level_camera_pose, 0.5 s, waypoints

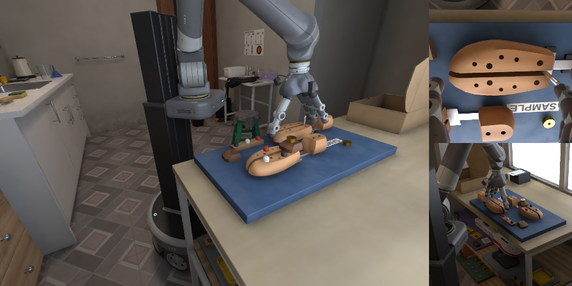R 265 259 653, 6 100 1, 91 -6 40, 152, tips 0 -93 175, 30 102 173, 0 90 178, -30 107 171. Base. Camera 343, -2 43 90, 100 5 0
R566565413506600501591494540152t500500500i500500500m500500500r500500500 B500500500

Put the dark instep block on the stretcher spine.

R566561413506600502591494540152t500501500i500522485m500501500r500517486
